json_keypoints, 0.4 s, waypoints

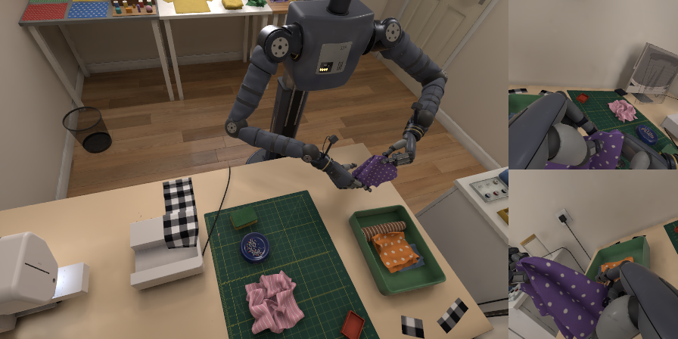R 496 27 918, 9 93 -36, 100 -7 5, 72, tips 15 -13 123, 15 105 124, 7 44 75, -10 41 66, -22 39 59. L 494 74 1011, -4 -86 -51, -98 13 -14, 0, tips 13 -40 124, 16 -54 126, 6 -45 62, -10 -43 56, -22 -42 51. Base. Camera 874 -573 1677, -54 23 -81, 28 96 8
{"right": {"points": [485.5, -84.4, 960.4, 449.9, 30.6, 915.6, 541.6, 23.9, 919.9], "thumb": [15.3, -12.6, 122.9], "index": [15.1, 105.0, 123.9], "middle": [6.6, 44.0, 74.7], "ring": [-9.9, 40.6, 65.9], "little": [-21.7, 39.0, 59.5]}, "left": {"points": [498.5, 176.5, 1072.4, 484.1, 75.0, 1009.1, 503.7, 72.4, 1012.0], "thumb": [13.3, -40.0, 124.3], "index": [16.1, -54.3, 126.4], "middle": [6.3, -45.2, 62.4], "ring": [-9.7, -42.9, 55.9], "little": [-21.7, -41.6, 51.2]}, "base": [0.0, 0.0, 0.000]}

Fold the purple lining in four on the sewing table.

{"right": {"points": [484.7, -74.2, 958.0, 450.9, 41.7, 914.4, 542.1, 33.9, 919.2], "thumb": [15.4, -12.6, 123.1], "index": [15.2, 105.8, 123.6], "middle": [6.6, 44.0, 74.8], "ring": [-9.9, 40.6, 66.0], "little": [-21.6, 39.0, 59.5]}, "left": {"points": [498.4, 176.6, 1072.5, 484.0, 75.1, 1009.3, 503.6, 72.5, 1012.1], "thumb": [16.1, -50.2, 121.0], "index": [19.0, -39.8, 121.5], "middle": [6.3, -44.9, 62.6], "ring": [-9.8, -42.5, 56.0], "little": [-21.0, -40.8, 51.9]}}
